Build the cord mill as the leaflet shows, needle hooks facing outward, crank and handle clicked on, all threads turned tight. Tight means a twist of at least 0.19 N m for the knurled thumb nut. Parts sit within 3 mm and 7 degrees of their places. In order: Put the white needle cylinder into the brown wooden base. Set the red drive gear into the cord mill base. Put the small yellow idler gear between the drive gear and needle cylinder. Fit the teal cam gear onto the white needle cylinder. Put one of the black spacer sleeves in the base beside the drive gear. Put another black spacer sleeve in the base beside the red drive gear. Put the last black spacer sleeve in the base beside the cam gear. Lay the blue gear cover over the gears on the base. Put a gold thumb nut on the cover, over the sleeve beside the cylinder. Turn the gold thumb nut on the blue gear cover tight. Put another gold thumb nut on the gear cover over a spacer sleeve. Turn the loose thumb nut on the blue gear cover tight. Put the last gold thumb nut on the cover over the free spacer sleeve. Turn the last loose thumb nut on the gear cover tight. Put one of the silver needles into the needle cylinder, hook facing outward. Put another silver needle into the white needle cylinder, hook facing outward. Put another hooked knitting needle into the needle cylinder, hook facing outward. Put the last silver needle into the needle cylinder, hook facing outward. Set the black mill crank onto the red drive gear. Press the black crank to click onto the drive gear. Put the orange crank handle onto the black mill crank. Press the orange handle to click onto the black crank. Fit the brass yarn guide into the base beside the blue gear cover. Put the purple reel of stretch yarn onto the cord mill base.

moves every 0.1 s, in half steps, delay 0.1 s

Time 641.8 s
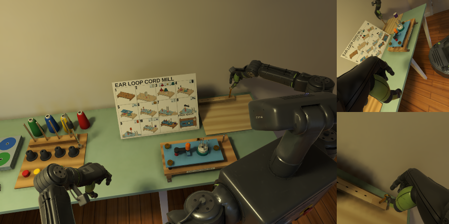C545 R583720520484599505487493599010t514529624i516565626m506543574r491540566l479539559e646661438 L436692351501600500440500420025t515481625i515426625m507456574r490460566l479461560e452653269

R504536499t500504500i500494500
R502530498502500500500
R500522498t500504500i500493500e496502501
R500510498t501504500i501493500
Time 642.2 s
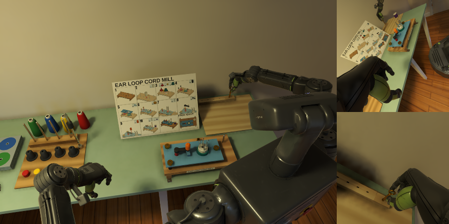C545 R583727520483598505486492599004t515533624i516560626m506543574r491540566l479539559e646664438 L436692351501600500440500420025t515481625i515426625m507456574r490460566l479461560e452653269

Rt501504500i501494500
R502498498t500504500i501494499
Rt500502500
Rt500504499i501494498m500500499r500500499
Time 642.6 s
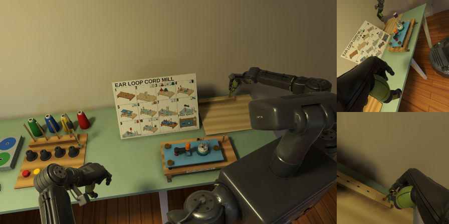C545 R583728520483598506486492599000t515535625i516555626m506543574r491540566l479539559e645664439 L436692351501600500440500420025t515481625i515426625m507456574r490460566l479461560e452653269

Rt501507497i501491497m500500497r500500497l501501498
hold
Rt501508497i501490497m500500497r500500497l501500497
Rm500500497r500500497l500500498
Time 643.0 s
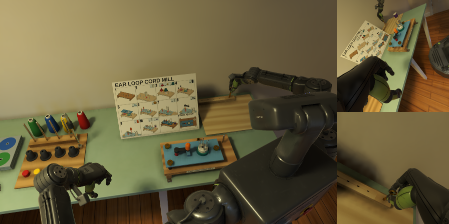C545 R583728520483598505486492599000t515536624i516553626m506544572r491540564l479540558e645664439 L436692351501600500440500420025t515481625i515426625m507456574r490460566l479461560e452653269

Rt501509498m500500497l500500498
Rm500500497r500500497l500500498
Rm500500497r500500497l500501498
Rt501510497m500500497l500501498
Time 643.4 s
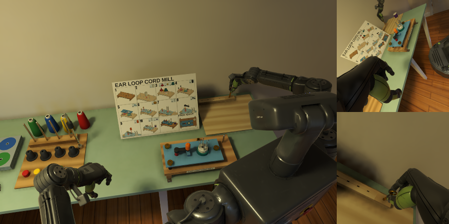C545 R583728520483598506486492599000t515536624i516553626m506544568r491540561l479539555e645664439 L436692351501600500440500420025t515481625i515426625m507456574r490460566l479461560e452653269

R502494500m500500497r499501497l500501498
R502488500i502490497m500500497l500501498
R502480498l500501498
R500472498t502510497i502489496m500501498r500501499
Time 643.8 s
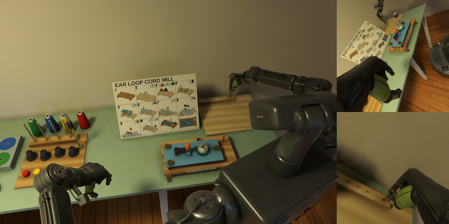C545 R583727520483598505486492599000t515536624i517553626m506544564r490540557l478541552e646664439 L436692351501600500440500420025t515481625i515426625m507456574r490460566l479461560e452653269

R500466498
R499464496m500501499r500502499
R492462483
R481464465
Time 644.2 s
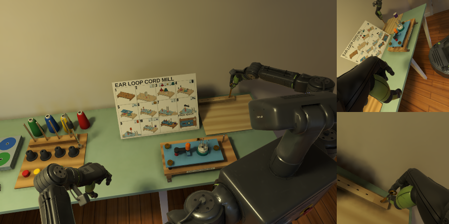C545 R583720520483598506486492599000t515536624i517553626m506545563r490542556l478541551e647662438 L436692351501600500440500420025t515481625i515426625m507456574r490460566l479461560e452653269

R464472438
R449478418
R444482409e504490499
R444484409e498488502
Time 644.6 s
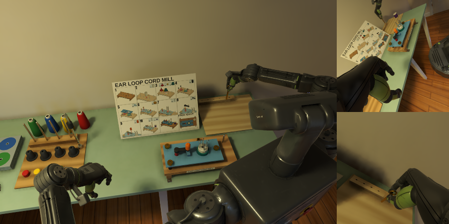C545 R574715505483598506486492599000t515536624i517553626m506545563r490542556l478541551e650660437 L436692351501600500440500420025t515481625i515426625m507456574r490460566l479461560e452653269

R444486409
R442486407
R444486407
R444486409500500498500
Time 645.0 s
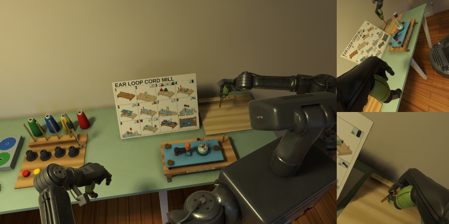C545 R561712486483598506486491599000t515536624i517553626m506545563r490542556l478541551e648658438 L436692351501600500440500420025t515481625i515426625m507456574r490460566l479461560e452653269

R444486409e451494519
R442488407t503511497e449494519
R444486407e439492520
R444484409
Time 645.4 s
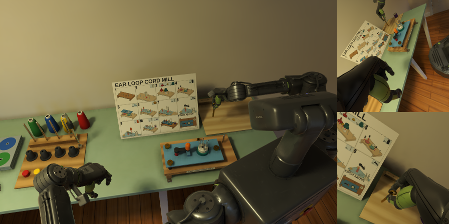C545 R549709466484598507486491599000t515536624i517553626m506545563r490542556l478541551e639658441 L436692351501600500440500420025t515481625i515426625m507456574r490460566l479461560e452653269

R444488409
R444486409500502500500
R448492412e410498510
R453500421e413496504
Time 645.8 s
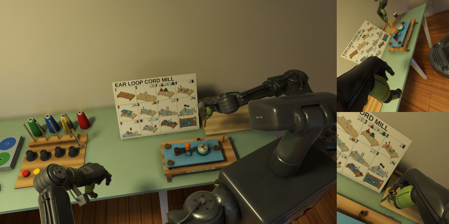C545 R536707447484598507487491599000t515536624i517553626m506545563r490542556l478541551e622657445 L435692351501600500440500420025t515481625i515426625m507456574r490460566l479461560e452653269

R467514445e437506499
R484524468
R496518487
hold
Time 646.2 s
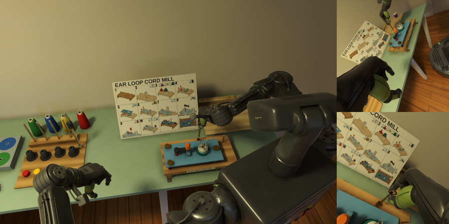C545 R530710436484598507487491599000t516536624i517553626m506545563r490542556l478541551e608659445 L435692351501600500439500420025t515481625i515426625m507456574r490460566l479461560e452653269

hold
hold
hold
hold
R504496501
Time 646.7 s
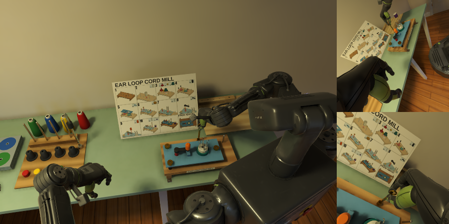C545 R530710436484598507487491599000t516536624i517553626m506545563r490542556l478541551e607659445 L435692351501600500439500420025t515481625i515426625m507456574r490460566l479461560e452653269

R506496501
hold
hold
hold
R498508500496508499500
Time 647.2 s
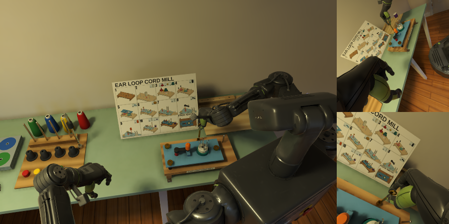C545 R530710436484598507487491599000t516536624i517553626m506545563r490542556l478541551e608659445 L436692351501600500440500420025t515481625i515426625m507456574r490460566l479461560e452653269

R496516499494514501500
R498512498496512501500t502511496i501491497
hold
hold
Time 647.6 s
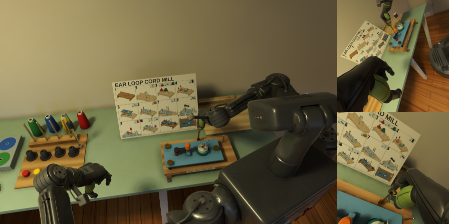C545 R529713436484599505494494600000t515536624i517553626m506545563r490542556l478541551e606661445 L435692351501600500440500420025t515481625i515426625m507456574r490460566l479461560e452653269

hold
Ri502489496
R502498500500498500500
R504498499502490502500
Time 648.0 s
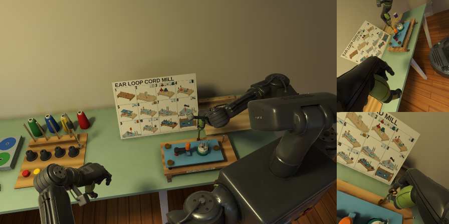C545 R529713436484599505495494600000t516537624i516554626m506545563r490542556l478541551e605661445 L436692351501600500439500420025t515481625i515426625m507456574r490460566l479461560e452653269

R504500499501484504500
R504500499501488504500
hold
hold
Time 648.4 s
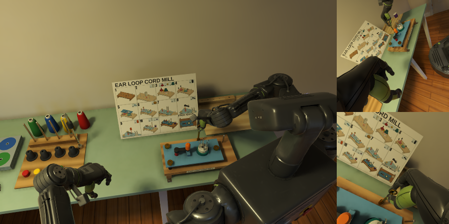C545 R529713436482598505487493599000t516537624i516554626m506545563r490542556l478541551e609662445 L436692351501600500440500420025t515481625i515426625m507456574r490460566l479461560e452653269

hold
R500498500500504500500
R502498500502506500500
R502498498
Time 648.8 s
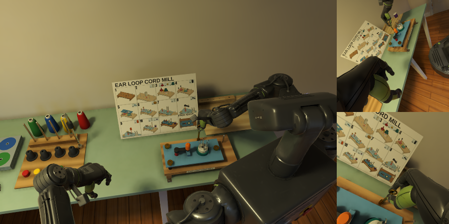C545 R529713436482598505488493599000t516537624i516554626m506545563r490542556l478541551e609662445 L435692351501600500440500420025t515481625i515426625m507456574r490460566l479461560e452653269

R502498498
hold
hold
R502498500502500500500
R504500501504498499500
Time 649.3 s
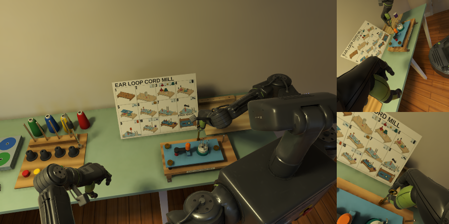C545 R529713436482598506489492599000t516537624i516554626m506545563r490542556l478541551e608662445 L436692351501600500440500420025t515481625i515426625m507456574r490460566l479461560e452653269

R504502501504498499500
R504502501
R504504501
R504504501
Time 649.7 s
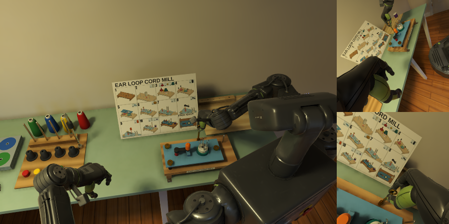C545 R529714436483598508488490599000t516537624i516554626m506545563r490542556l478541551e607662445 L436692351501600500440500420025t515481625i515426625m507456574r490460566l479461560e452653269

R504502501
R502502500
R502502500
R502502498
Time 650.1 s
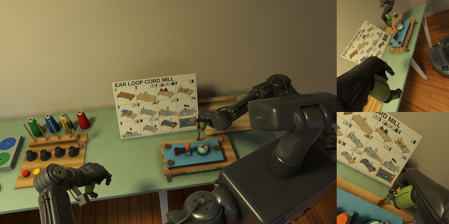C545 R530715437483598508488490599000t516537624i516554626m506545563r490542556l478541551e608663445 L436692351501600500440500420025t515481625i515426625m507456574r490460566l479461560e452653269

hold
hold
R502498498
hold
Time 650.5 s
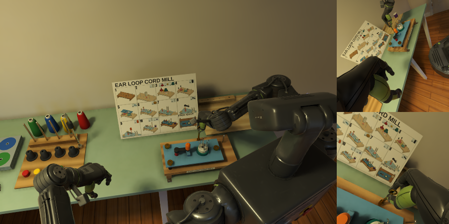C545 R530715436482598508488490599000t516537624i516554626m506545563r490542556l478541551e608663445 L436692351501600500440500420025t515481625i515426625m507456574r490460566l479461560e452653269

R502500498
R502506500
R502512500
R502516500
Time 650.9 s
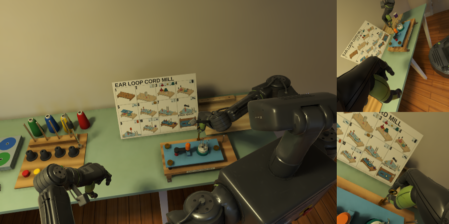C545 R529716437483598508488490599000t516537624i516554626m506545563r490542556l478541551e608664445 L436692351501600500440500420025t515481625i515426625m507456574r490460566l479461560e452653269

R502516498
hold
R502502498
hold
hold
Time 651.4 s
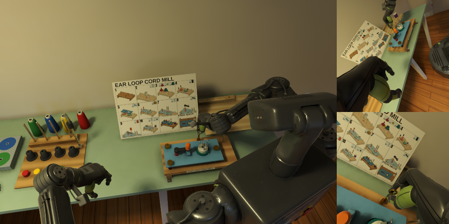C545 R529719436482598508488490599000t516537624i516554626m506545563r490542556l478541551e607665445 L436692351501600500440500420025t515481625i515426625m507456574r490460566l479461560e452653269

Rt501507498i501492498
Rt500503499i500497499
Rt500499500i500501500
Rt500497500i500503500
Rt500496500i499506500
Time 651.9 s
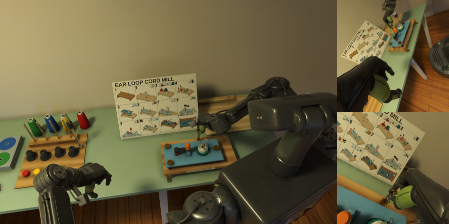C545 R529719436482598508488490599000t515535624i516553626m506545563r490542556l478541551e607666445 L436692351501600500440500420025t515481625i515426625m507456574r490460566l479461560e452653269

Rt500493500i498515499m500499505r500500503l500499502
Rt500493500i498517499m500499506r500499504l500498505
Rt500498500i500508498m500499509r500500505l500499504
Rt500502500i500501499r500500504
